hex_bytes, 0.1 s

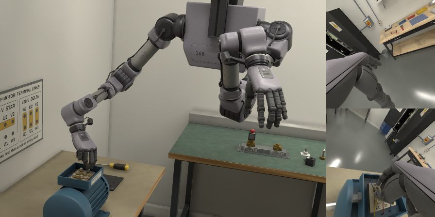R -254 658 1516, -2 100 0, 68 1 -73, 13, tips 15 33 124, 22 61 125, 5 60 125, -11 40 66, -27 37 60. L 271 284 1053, 0 100 0, -24 0 97, 96, tips 15 12 123, 26 -105 124, 5 -106 125, -16 -106 122, -40 -102 103. Base. Camera 883, 2 26 97, 100 -7 0

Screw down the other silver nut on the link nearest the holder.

80080080A7FF80262CDE8800800800800800800800800800800800800800800800800800800800800800000800800800800800800800800800800800800800800800800800800
